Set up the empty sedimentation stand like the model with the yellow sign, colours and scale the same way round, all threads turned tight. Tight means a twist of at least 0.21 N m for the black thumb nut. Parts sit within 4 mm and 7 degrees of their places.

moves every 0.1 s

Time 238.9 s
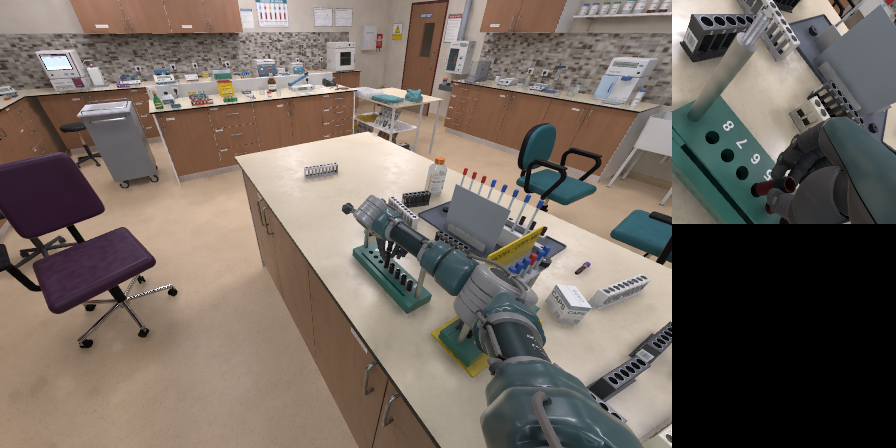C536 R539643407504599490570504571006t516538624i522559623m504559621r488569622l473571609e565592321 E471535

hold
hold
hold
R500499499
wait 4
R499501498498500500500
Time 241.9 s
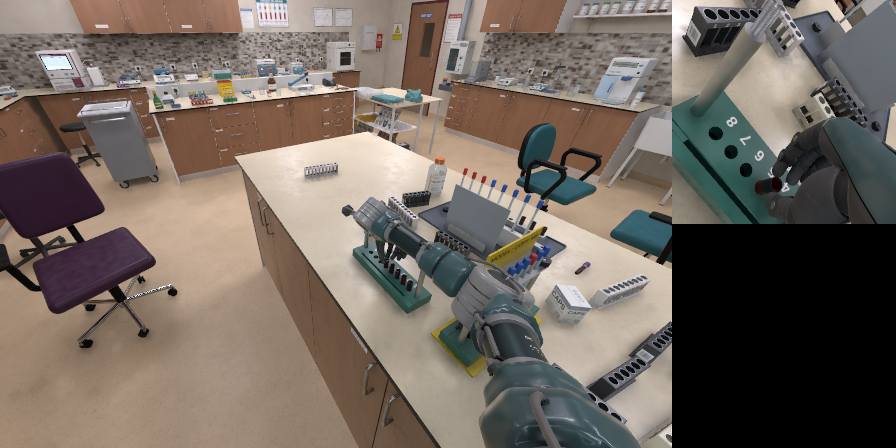C536 R538644406504599489570505571015t516533624i522564624m504564621r487573622l473575609e564593321 E471535

R496473478t500492500i499503501m500504503r500498500l500499500
R494474466r500496500l500497500
R493476459t499496500i499501501m500501502l500496500e524493491
R492477458i500501501m500501501
R492479458i500501501
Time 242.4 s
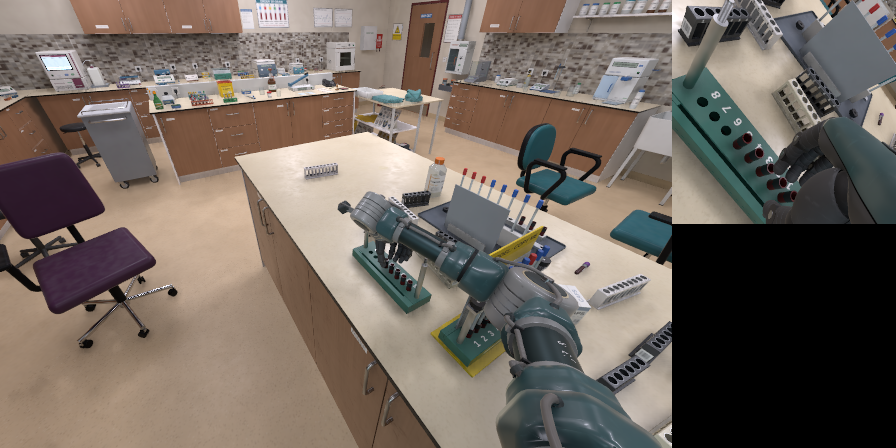C536 R535631388504599490570505571026t515526624i521567625m504567624r487569622l473571609e575589317 E471535

R492480459m500501501
R493484466
R495488474
R497493486
R499498494
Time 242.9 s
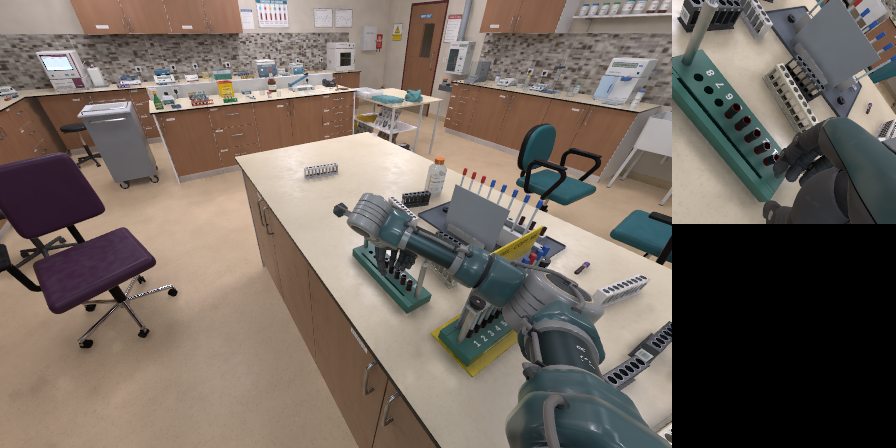C536 R533625375504599489570505571027t515526624i521567626m504568625r487569622l473571609e581588314 E471535

hold
hold
hold
B497500501
B489500504
B479500508
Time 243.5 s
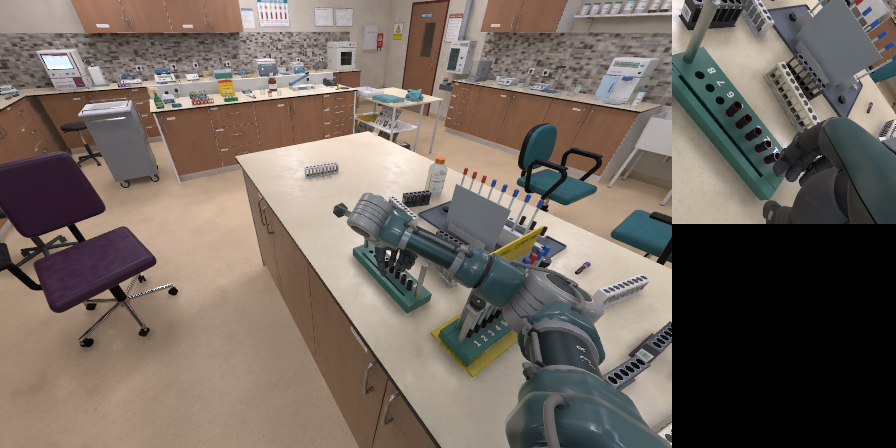C536 R533625375504599488570506571027t515526624i521567626m504568625r487569622l473571609e582588313 E471535

B470500511
B463500513
B456499516
B450499518
B445499520
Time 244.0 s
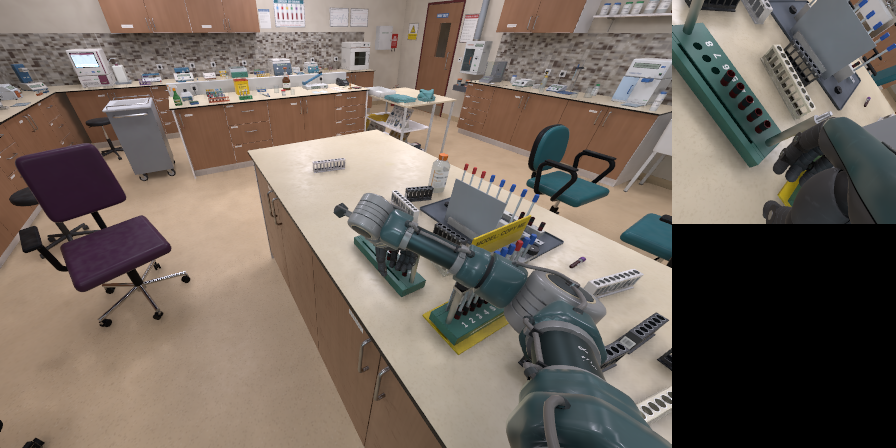C536 R533625375503599488570506571027t515526624i521567626m504568625r487569622l473571609e582587314 E471535

B441499522
B437499524
B434499525
B432498525
B432498525
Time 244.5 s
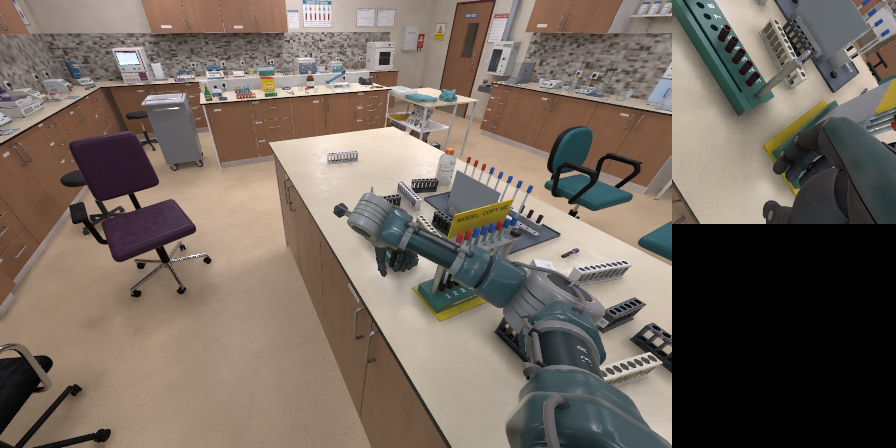C536 R533625375504599489570506571027t515526624i521567626m504568625r487569622l473571609e582588314 E471535

R500499499 B432498524
B434499524
B437499523
B442499522
B446499520
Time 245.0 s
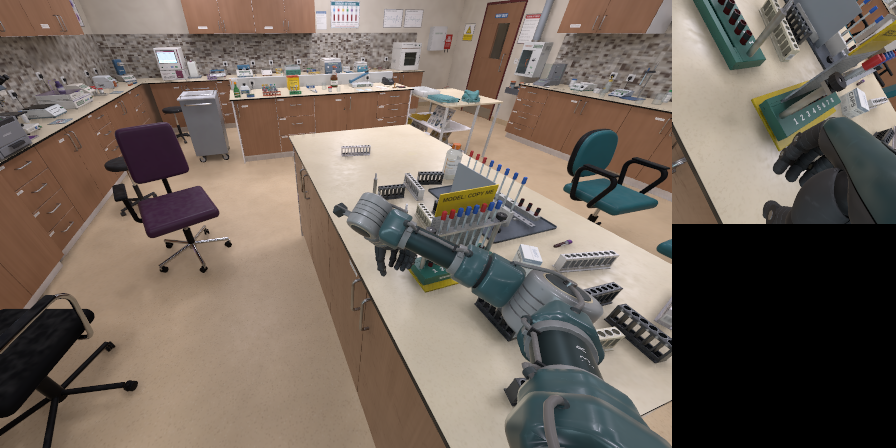C536 R533625376503599489570506571027t515526624i521567626m504568625r487569622l473571609e581588315 E471535

B452499518
B458499515
B465500513
B473500510
B481500507
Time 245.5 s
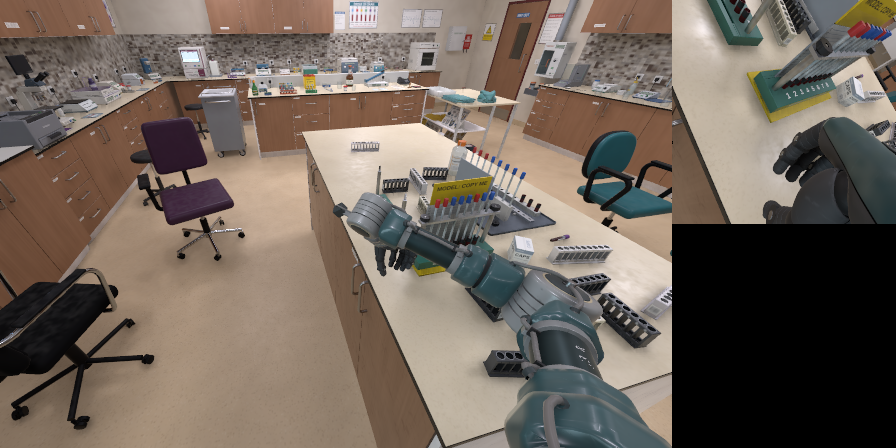C536 R533625376503599489570506571027t515526624i521567626m504568625r487569622l473571609e580588315 E471535

B490500504
B497500502
B499497501
B497494502
B494491504
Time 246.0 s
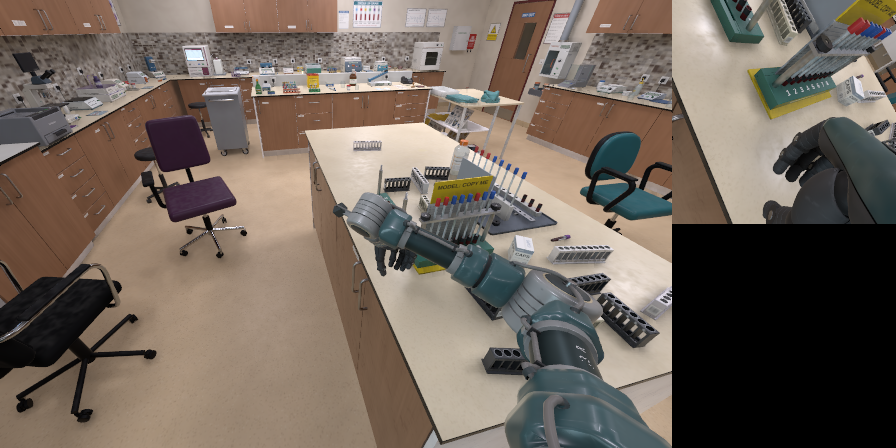C536 R533625375504599488570506571027t515526624i521567626m504568625r487569622l473571609e582588314 E471535

B492487506
B490484507
B488481508
B486478509
B485475511
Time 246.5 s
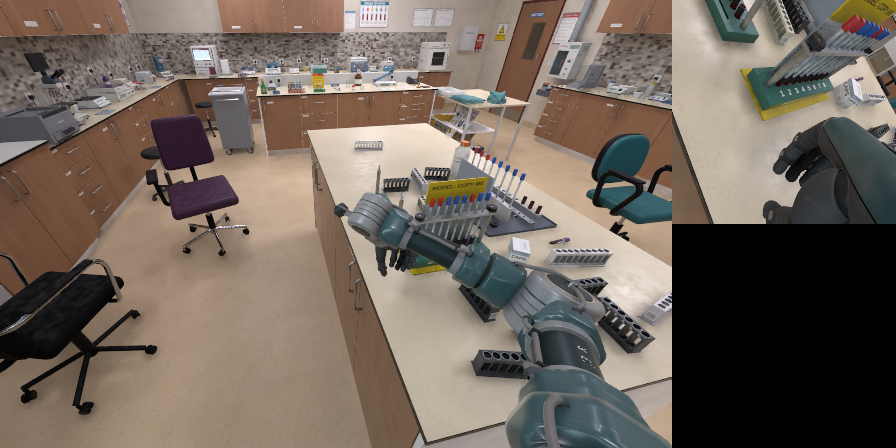C536 R533625375503599489570506571027t515526624i521567626m504568625r487569622l473571609e582588314 E471535

B483472513
B482469514
B480466515
B479464515
B477462517
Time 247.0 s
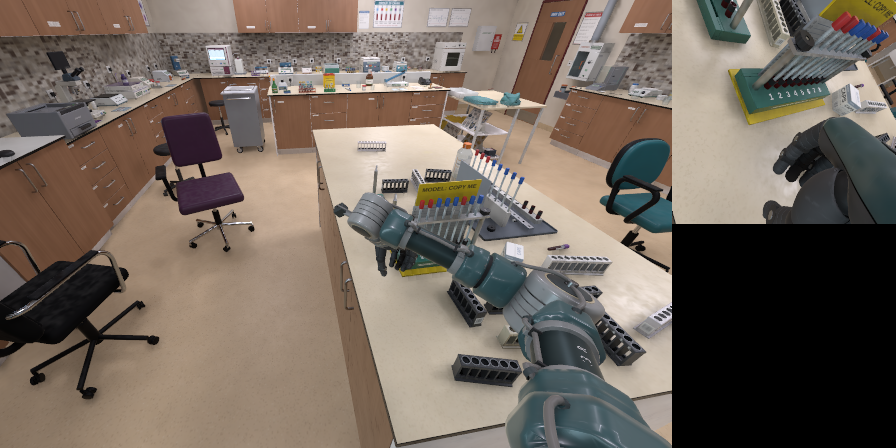C536 R533625375503599488570506571027t515526624i521567626m504568625r487569622l473571609e582588314 E471535

B476460518
B475458519
B474456519
B473454520
B472452521
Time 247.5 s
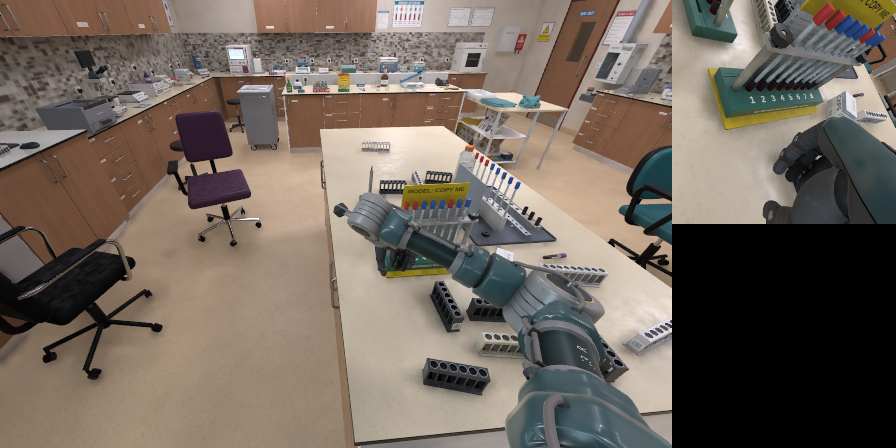C536 R533625375504599489570506571027t515526624i521567626m504568625r487569622l473571609e581588314 E471535

B471451521
B470450522
B470449522
B470448522
B470448522
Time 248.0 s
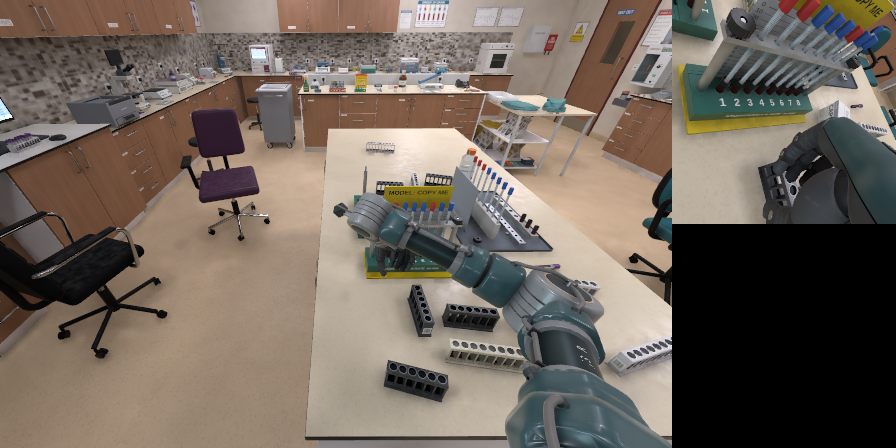C536 R533625375503599489570506571027t515526624i521567626m504568625r487569622l473571609e581588314 E471535

B470448523
B470448523
B469448523
B470448523
B470449522
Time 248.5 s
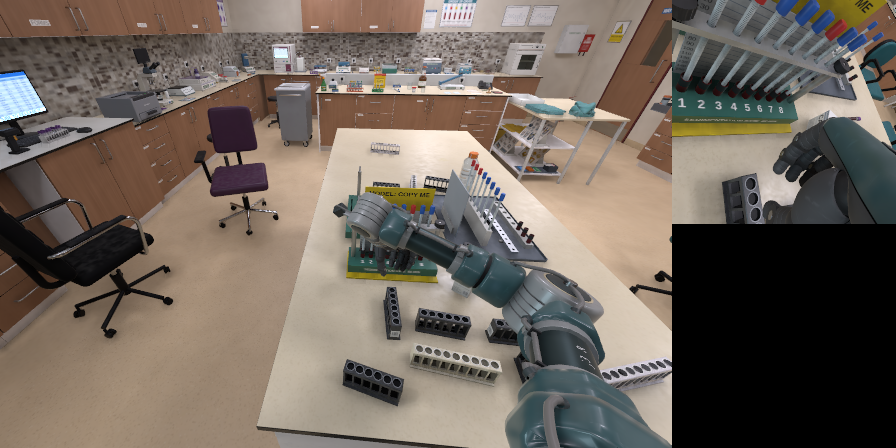C536 R533625375503599488570506571027t515526624i521567626m504568625r487569622l473571609e583588315 E471535

B471450522
B471451521
B472452521
B473454520
B474456520
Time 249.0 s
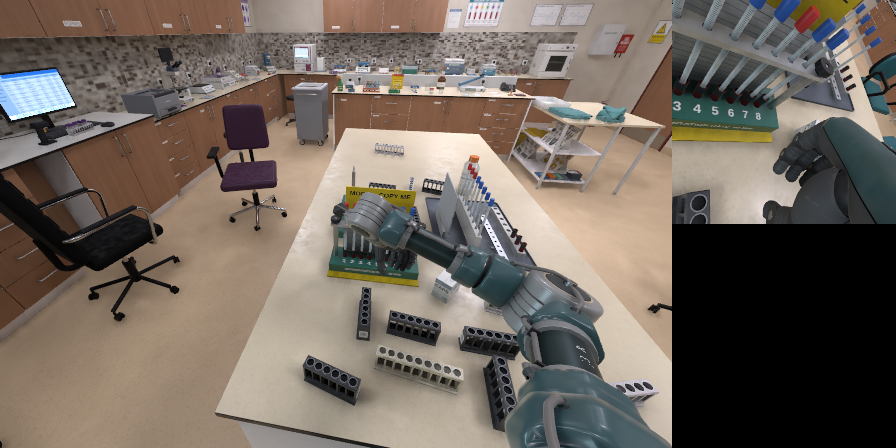C536 R533625375503599489570506571027t515526624i521567626m504568625r487569622l473571609e581588314 E471535

B475457519
B476459518
B477462517
B478464516
B480466515
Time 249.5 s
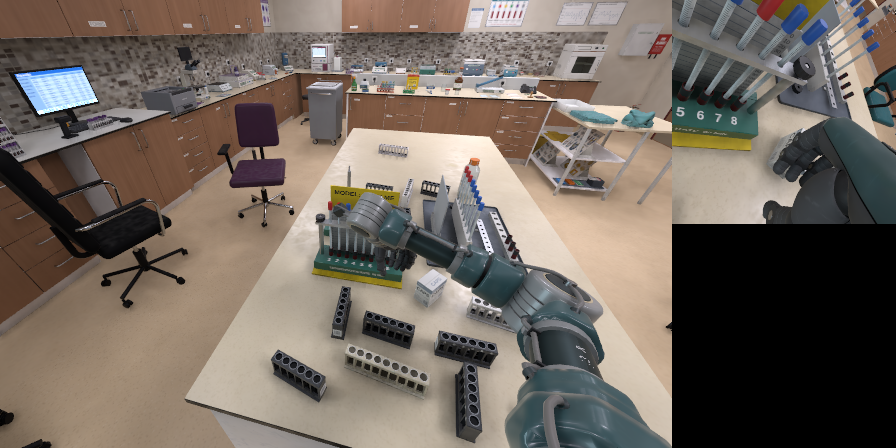C536 R533625375503599488570506571027t515526624i521567626m504568625r487569622l473571609e581588314 E471535

B482469513
B483472512
B484475511
B486478510
B489481508
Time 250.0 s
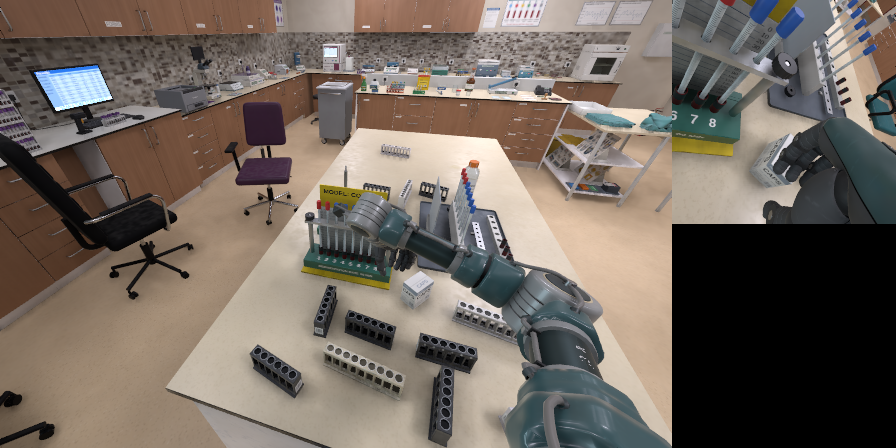C536 R532625375503599489570506571027t515526624i521567626m504568625r487569622l473571609e580588314 E471535

B491484507
B492487506
B494490505
B496493503
hold
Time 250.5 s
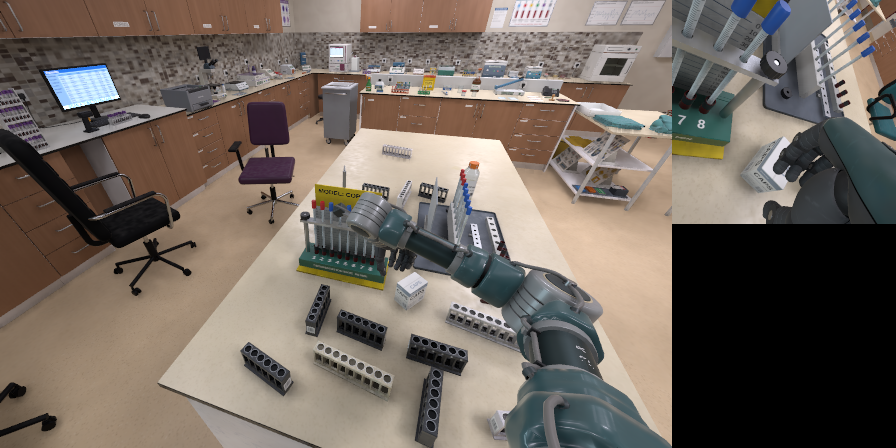C536 R533625375503599489570506571027t515526624i521567626m504568625r487569622l473571609e580588314 E471535

B498499501
B495497502
B489494505
B483491507
B478488509
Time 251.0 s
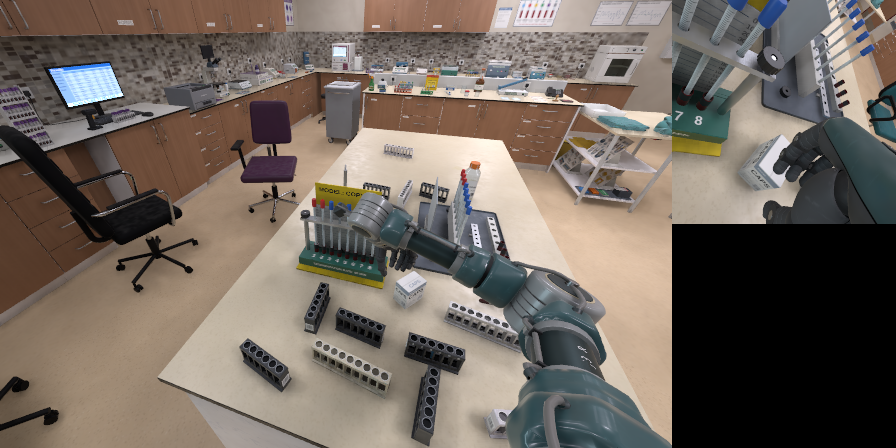C536 R534625375504599488570506571027t515526624i521567626m504568625r487569622l473571609e582587313 E471535

B474485511
B469482513
B465480515
B460477517
B457475519
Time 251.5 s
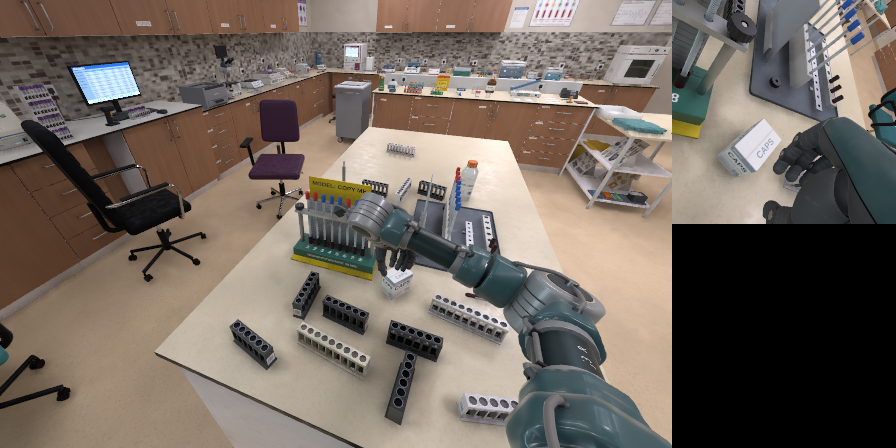C536 R533625375504599488570506571027t515526624i521567626m504568625r487569622l473571609e582587314 E471535

B453473521
B450471522
B446469523
B443467524
B441466525
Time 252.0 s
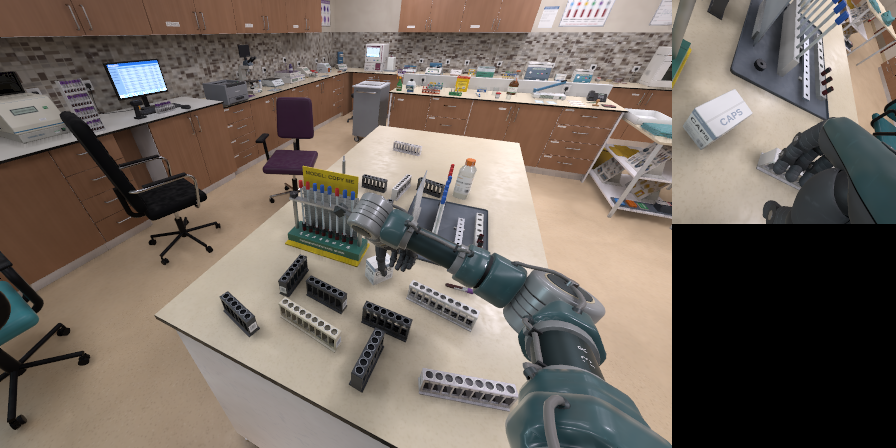C536 R533625375504599488570506571027t515526624i521567626m504568625r487569622l473571609e582587314 E471535

B440464527
B438463527
B436463528
B435463528
B435462528
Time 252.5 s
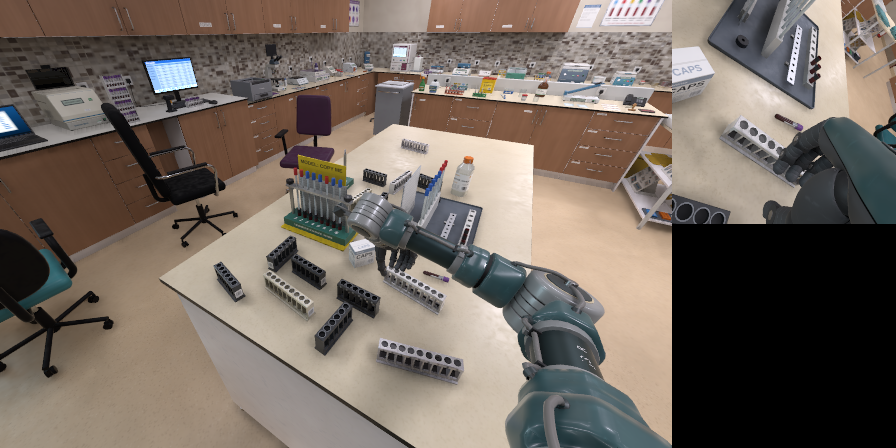C536 R533625375503599488570506571027t515526624i521567626m504568625r487569622l473571609e581588314 E471535

B436462528
B436462528
B437463528
B438463527
B439465526
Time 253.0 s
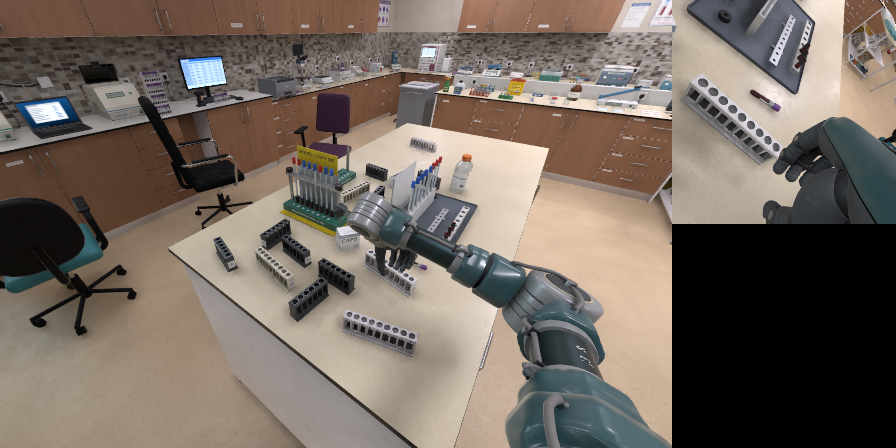C536 R533625375503599489570506571027t515526624i521567626m504568625r487569622l473571609e581588315 E471535

B441466526
B444467525
B447469523
B449471522
B453473520
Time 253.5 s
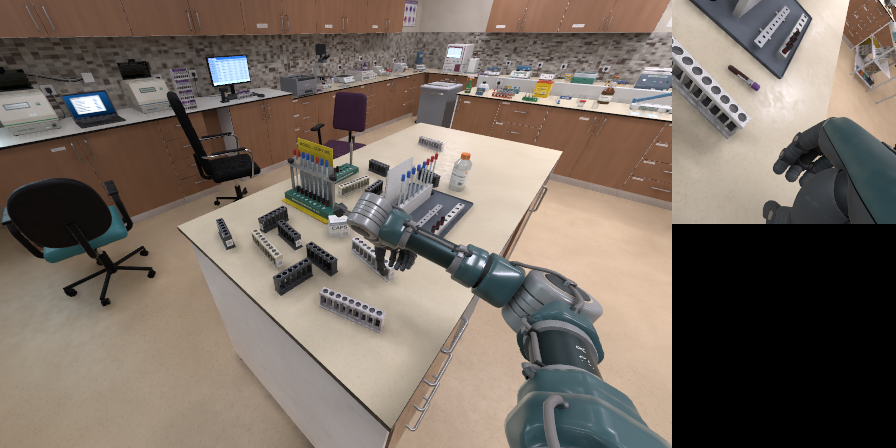C536 R533625375503599488570506571027t515526624i521567626m504568625r487569622l473571609e580588315 E471535

B456475519
B461477517
B465480516
B469483513
B474486511
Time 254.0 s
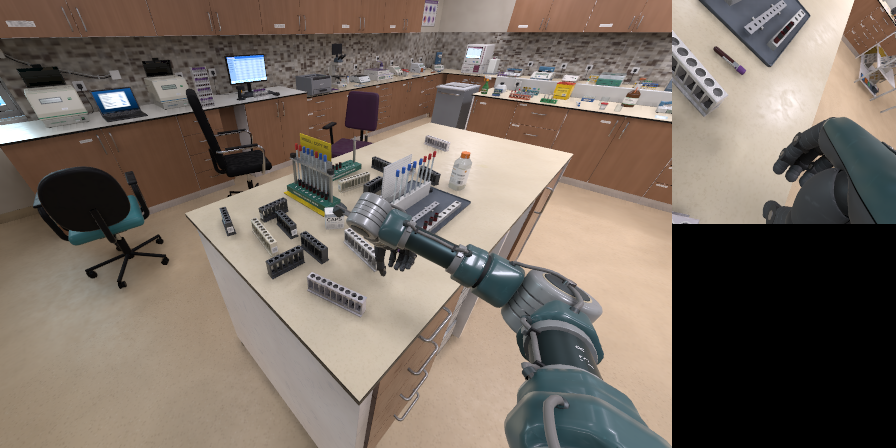C536 R532625375503599489570506571027t515526624i521567626m504568625r487569622l473571609e580588315 E471535

B479488509
B484491507
B489494505
B494497503
B498498501
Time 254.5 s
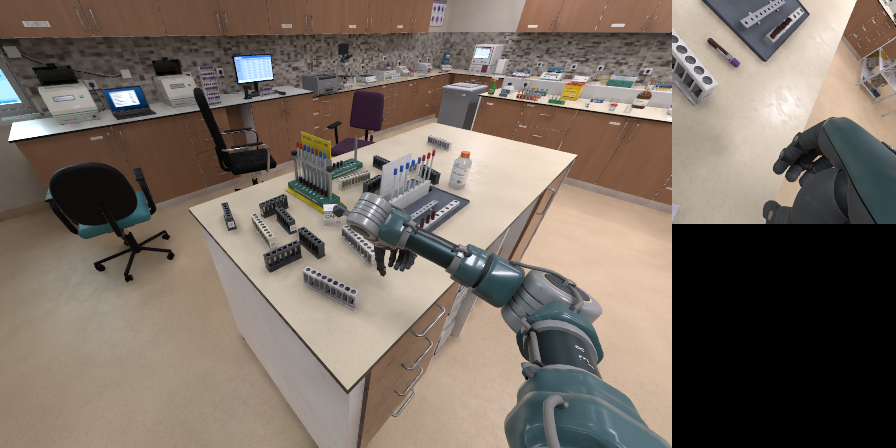C536 R532625375503599489570506571027t515526624i521567626m504568625r487569622l473571609e580588315 E471535

B500495501
B501491503
B502485506
B502480507
B502476509
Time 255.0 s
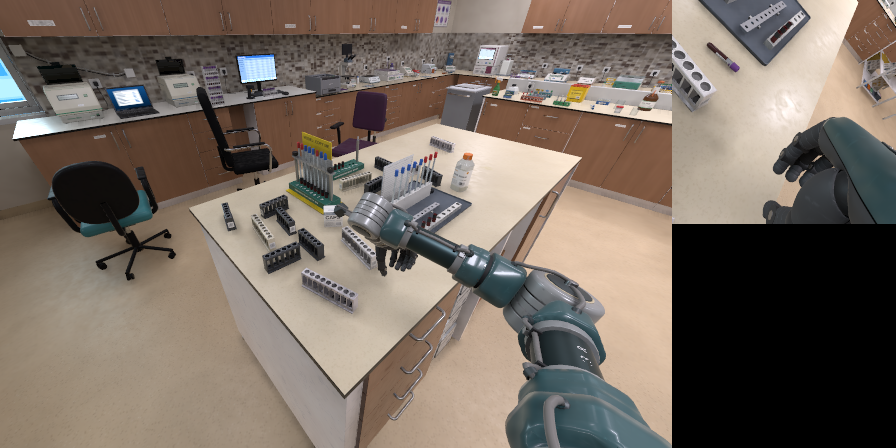C536 R533625375504599489570506571027t515526624i521567626m504568625r487569622l473571609e582588315 E471535

B502472510
B503468512
B504464513
B504461515
B504458516
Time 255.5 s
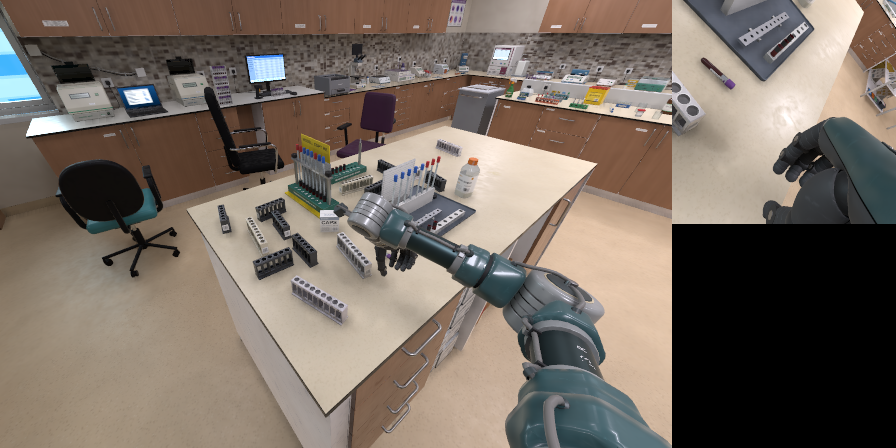C536 R533625375503599489570506571027t515526624i521567626m504568625r487569622l473571609e581588314 E471535

B505456517
B505454517
B505452517
B505451518
B506451518
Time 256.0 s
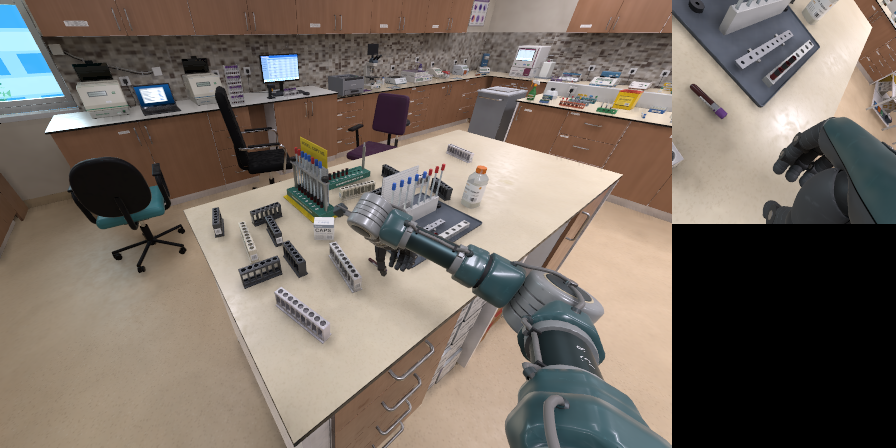C536 R533625375503599489570506571027t515526624i521567626m504568625r487569622l473571609e581588314 E471535

B506451519
B505451518
B505452518
B505453517
B505455517
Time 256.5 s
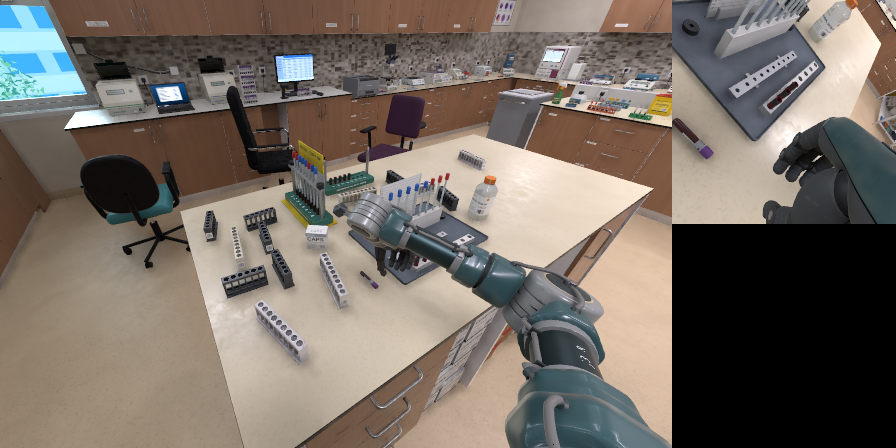C536 R533625375503599489570506571027t515526624i521567626m504568625r487569622l473571609e581588314 E471535

B504458516
B504461515
B504464513
B503468512
B503472510
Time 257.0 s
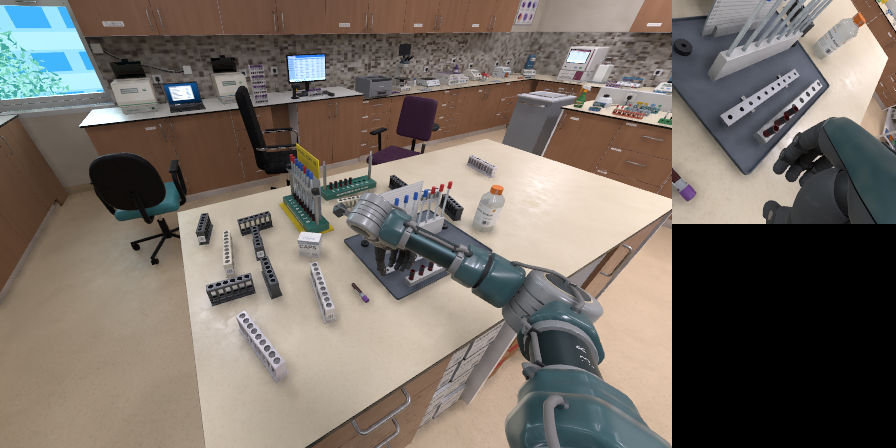C536 R533625375503599488570506571027t515526624i521567626m504568625r487569622l473571609e581588314 E471535

B502476509
B502480507
B501485506
B501490504
B501495502
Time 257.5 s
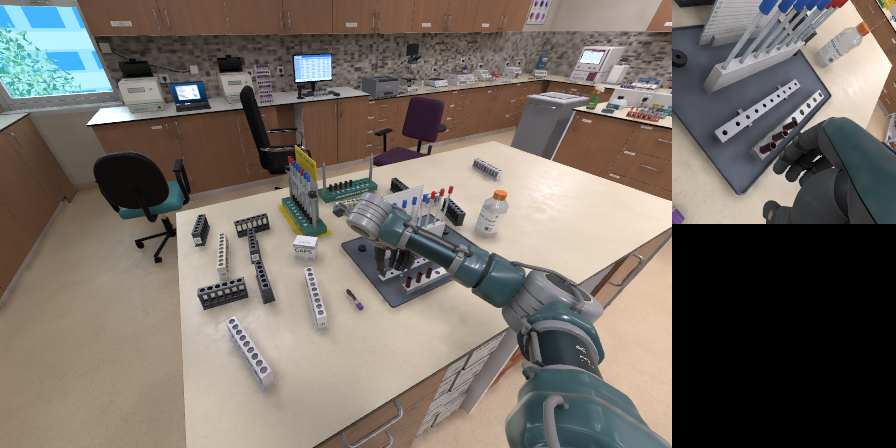C536 R532625375503599488570506571027t515526624i521567626m504568625r487569622l473571609e580588314 E471535

hold
hold
hold
hold
R502499500500499500500
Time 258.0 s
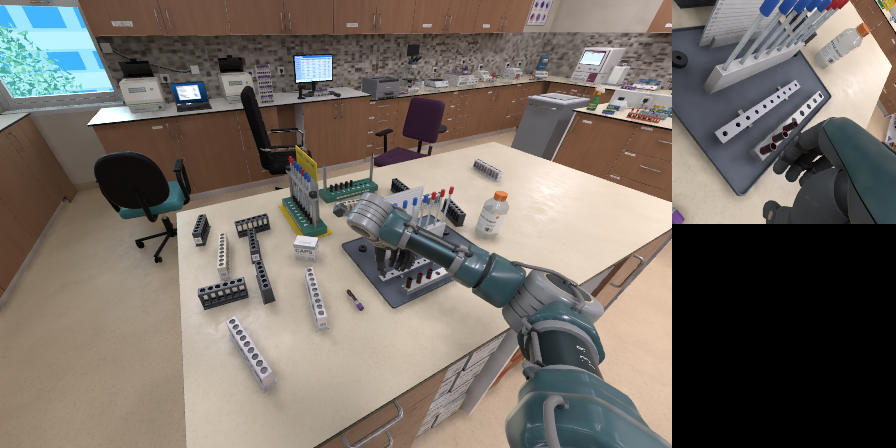C536 R533625375504599489570506571027t515526624i521567626m504568625r487569622l473571609e581588314 E471535

R510499505501494501500
R520499510502489501500
R530503515503483501500
R536509519503480502500
R539514521503479503500
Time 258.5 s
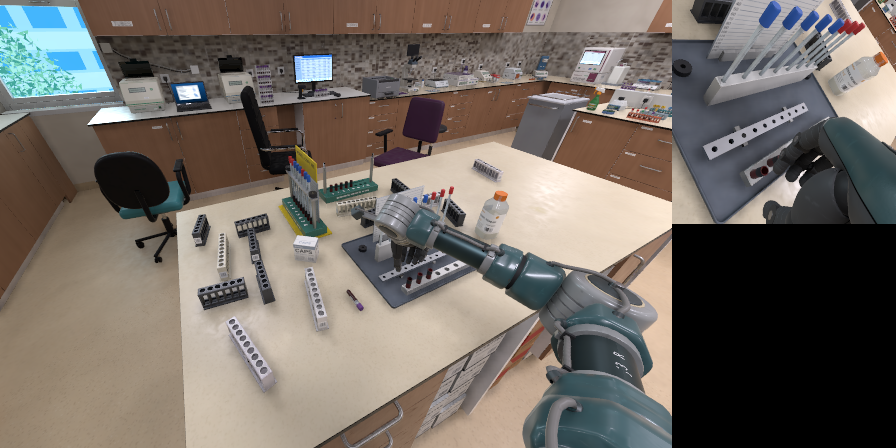C536 R545627382504600492552505585027t515526624i521567626m504568625r487569622l473571609e592581307 E471535

R538516522504478503500
R537517521504478502500
R536518520504479502500
R533518518503481502500
R529517515503484502500
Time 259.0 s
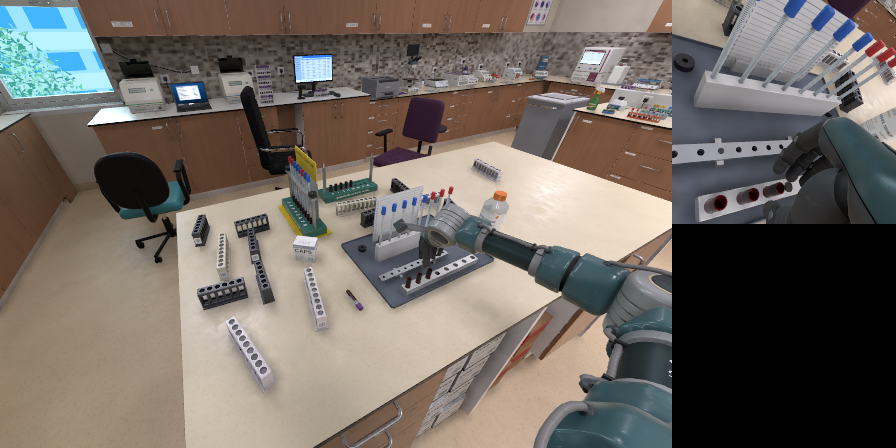C536 R564637394502600497516502599027t515526624i521567626m504568625r487569622l473571609e601573299 E471535

R521516511503489502500
R514514507502493501500
R506508502501496500500
R501502499
hold
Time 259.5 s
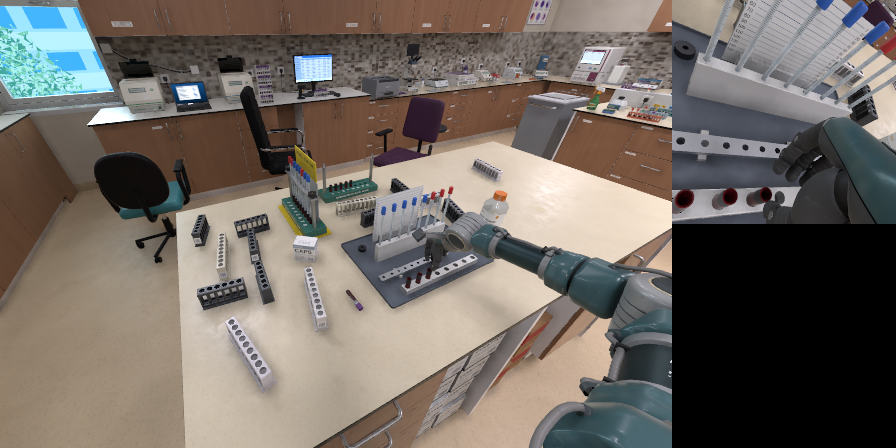C536 R571643398500600500503500600027t515526624i521567626m504568625r487569622l473571609e602573298 E471535

hold
hold
hold
R499500498
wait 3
R499511496
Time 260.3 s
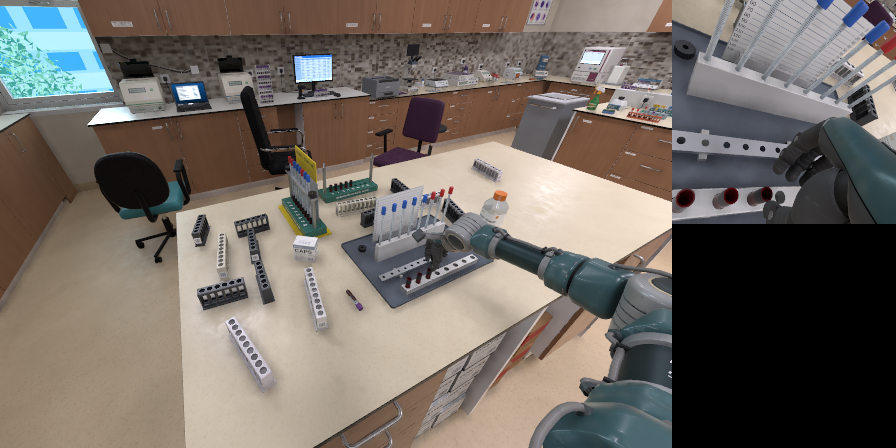C536 R571643398500600500503500600027t515526624i521567626m504568625r487569622l473571609e602573298 E471535

R499522495
R500524496
R501517498
R499509498
hold
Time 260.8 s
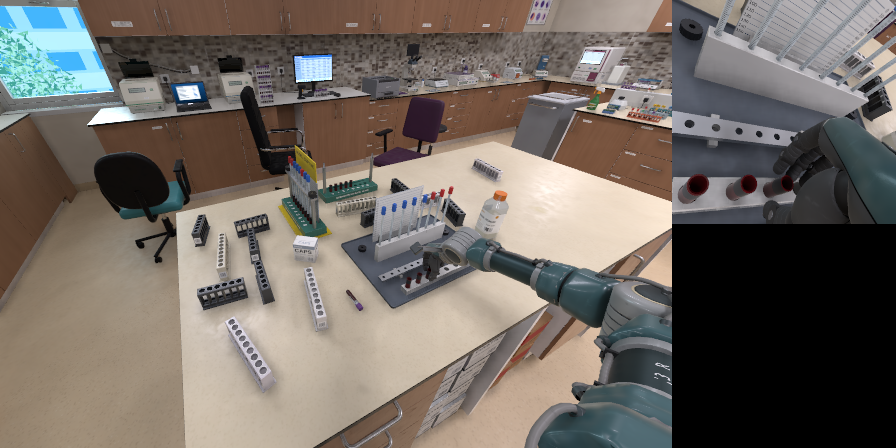C536 R571653397500600500503500600027t515526624i521567626m504568625r487569622l473571609e600577299 E471535

hold
hold
hold
R500499499
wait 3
Rt500504501i501497500m499497501
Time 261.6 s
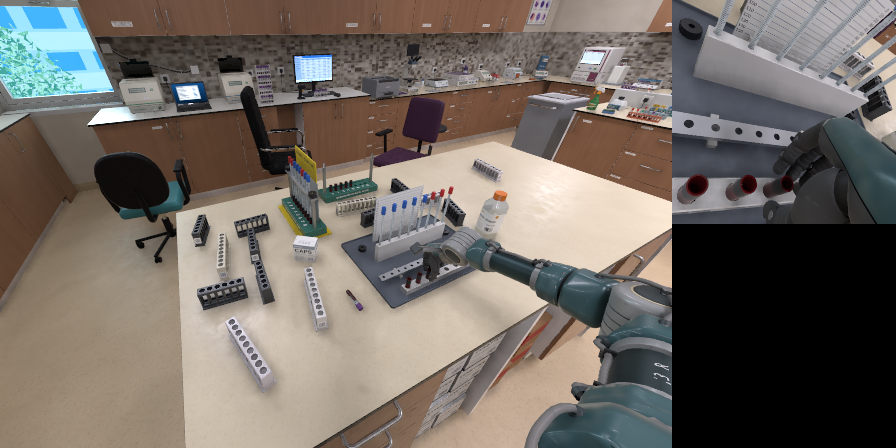C536 R571653397500600500503500600027t515526624i521567626m504568625r487569622l473571609e600577299 E471535

Rt500507500i501494499m500494498
Rt501508500
Rt501510498i500494498m500494498
Rt502510498i499494498m500495498
Rt502510498i499494498m500495498
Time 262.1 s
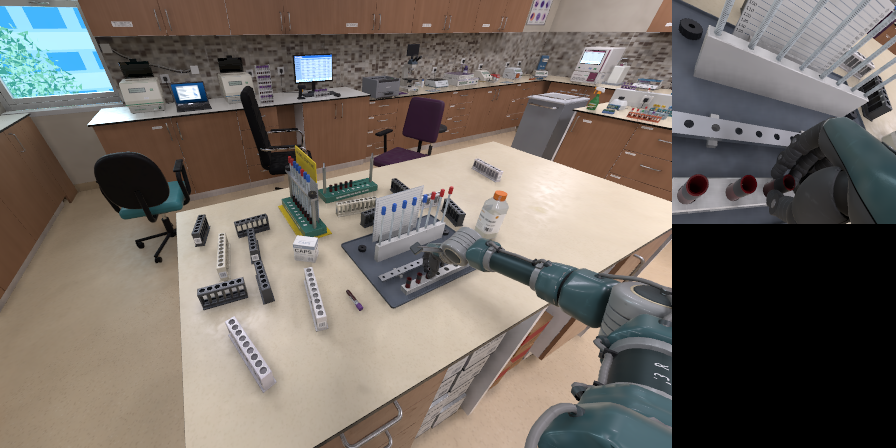C536 R571653397500600500503500600008t516537624i522560624m504560623r487569622l473571609e600577299 E471535

Rt501511497m500495497
Rt500511497i499494498m501495497
hold
Rt499511497
hold
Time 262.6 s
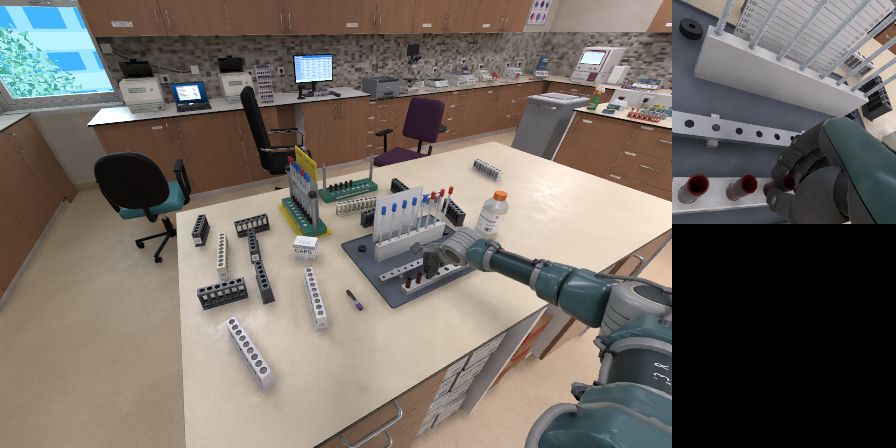C536 R571653397500600500503500600007t516538624i522560624m504559622r487569622l473571609e600577299 E471535

Rt499512496
hold
hold
Re499509498
Re499515495
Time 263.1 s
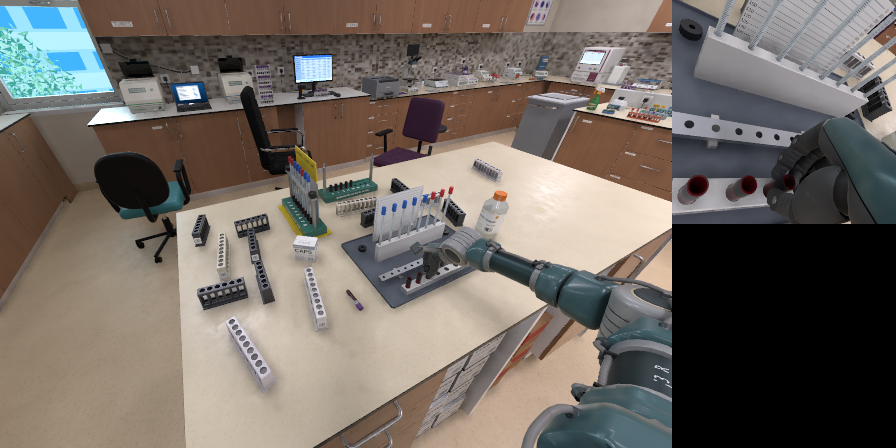C536 R571653397500600500503500600006t516538624i522560624m504559622r487569622l473571609e600578299 E471535

Re498518495
Re497520495
Re496522495
Re494525494
Re493525494
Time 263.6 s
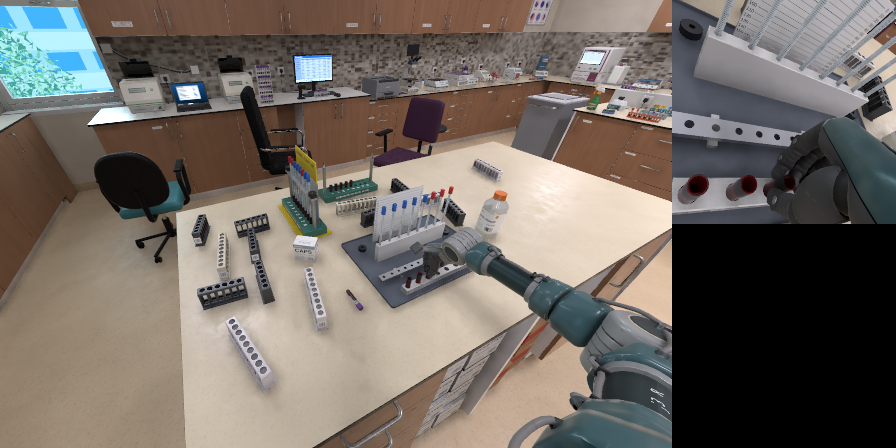C536 R571653397500600500503500600006t516538624i522560624m504559622r487569622l473571609e599588296 E471535

R500499498e491526494
R500499498e489528493
Re487528495
R500499498
hold
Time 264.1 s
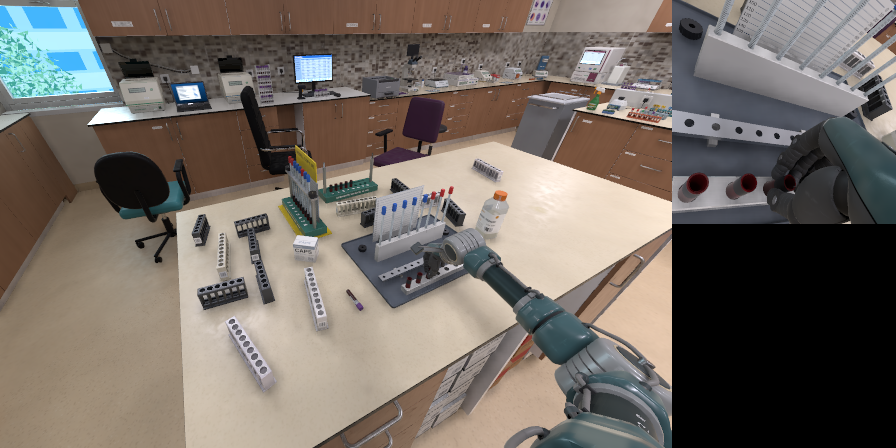C536 R571653397500600500503500600006t516538624i522560624m504559622r487569622l473571609e595601293 E471535

hold
Re497503501
hold
R500497498
R500483499
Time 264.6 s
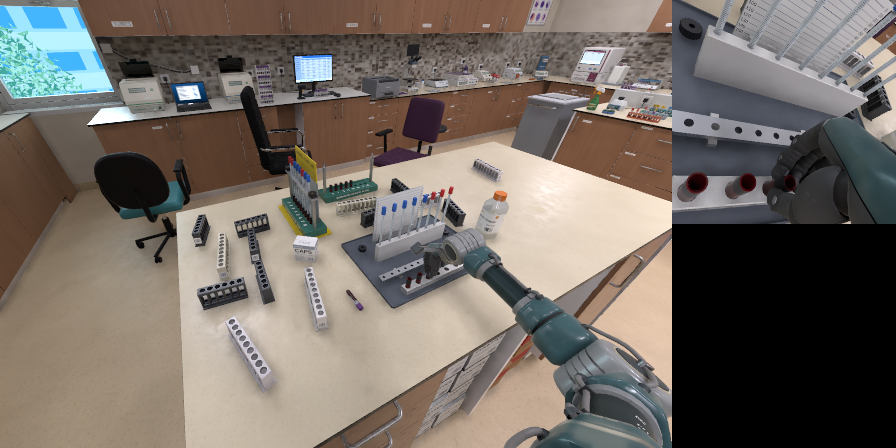C536 R571652397500600500503500600006t516538624i522560624m504559622r487569622l473571609e594601292 E471535

R499466497
R497455490
R495452480
R492456468
R489465458
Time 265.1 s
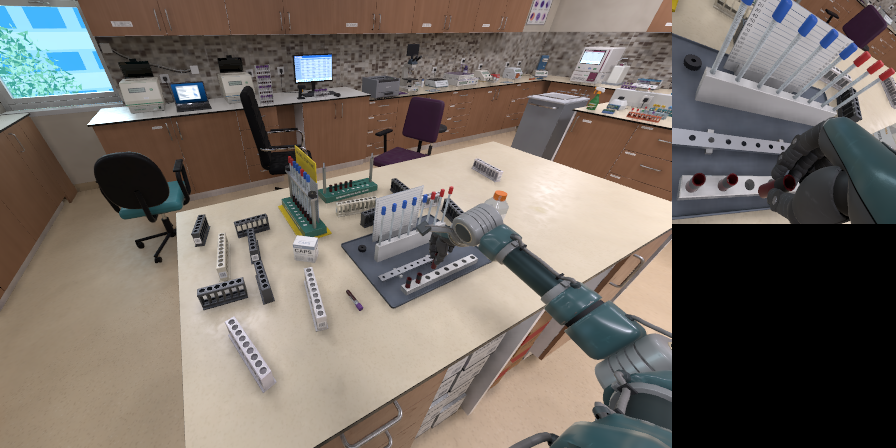C536 R569630388500600501504499600006t515538624i522560624m504559622r487569622l473571609e602591289 E471535

R483476451
R480484451
R480491458
R483496468
R490499481
